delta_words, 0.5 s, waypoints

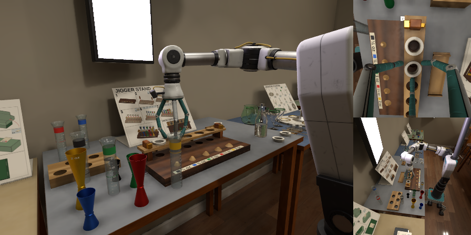R -17 223 687, 0 100 0, -15 0 99, 58, tips 0 -35 199, 31 18 199, -30 18 199. Base. Camera 308, -1 21 98, 100 3 0

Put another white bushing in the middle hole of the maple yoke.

R right 1 up 12 tipaway 0 open 4t500497500i502501500m498501500 B500500500
